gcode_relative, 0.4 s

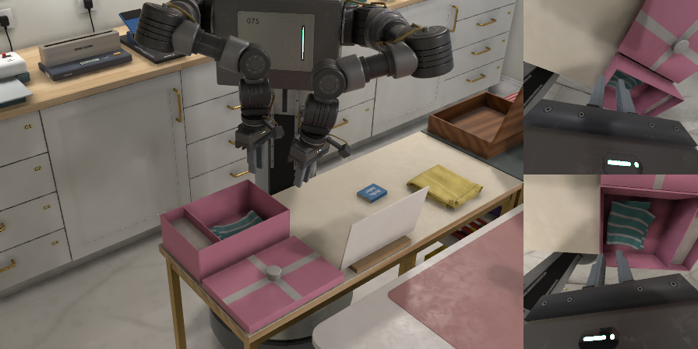R 434 -4 191, 0 0 -100, 90 -44 0, 20. L 481 122 193, -9 -19 -98, 88 -48 2, 20. Base. Camera 1811 262 1053, -83 -15 -54, -17 98 -1

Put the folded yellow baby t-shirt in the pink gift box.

T1 G91 G1 X0.4 Y1.5 Z-0.6
T2 G91 G1 X0.0 Y0.7 Z-0.2
M100 (base) 0.0 0.0 10.0
